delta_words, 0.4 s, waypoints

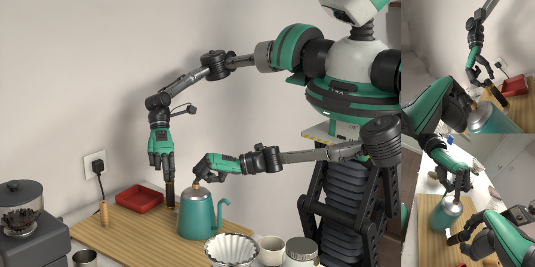R -106 647 1322, 1 100 2, 13 1 -99, 28, tips 15 26 124, 23 69 126, 6 68 125, -10 42 61, -22 41 55. L -16 639 1251, -65 76 4, 76 65 -5, 0, tips 21 -44 80, 17 -51 125, 6 -44 75, -10 -40 66, -22 -39 60. Base. Camera 811, 0 37 93, 100 1 0

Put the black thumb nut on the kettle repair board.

R right 2 down 1 tipnear 1 cw 37 open 1t500500500i500499500m500499500r500500504l501498504 L left 1 down 7 near 1 tipright 1t500499500i500500499m500500501r500500501l500500500 B500500500
